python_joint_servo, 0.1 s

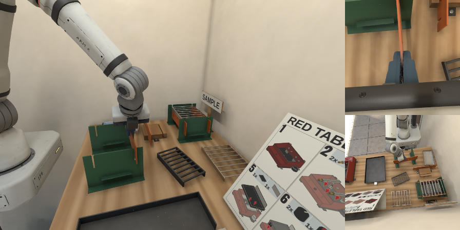R joints 17 18 120 31 58 -133, 469 -21 972, -5 47 -88, 99 11 0, 2. Torso joints 481. Camera 468 -569 1258, 25 89 -37, 97 -26 4
arm.servo_j([0.291, 0.322, 2.086, 0.542, 1.007, -2.326])
arm.gripper.move(0.002)
torso.move(0.481)

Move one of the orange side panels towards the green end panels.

arm.servo_j([0.291, 0.350, 2.100, 0.557, 0.969, -2.352])
arm.gripper.move(0.000)
